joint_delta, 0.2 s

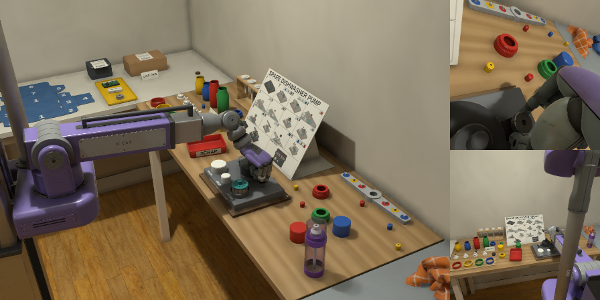R joints -5 85 73 -30 -62 57, 690 -15 915, 0 1 -100, 73 -69 -1, 5, tips 13 29 122, 16 66 123, 7 32 72, -8 28 66, -17 31 57. Torso joints 662. Base. Camera 207 -1366 1856, 22 84 -50, 96 -28 -5

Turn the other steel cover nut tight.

R521499487566566349500t501501500i499501500m500500500r500500500l500500501 B500500500
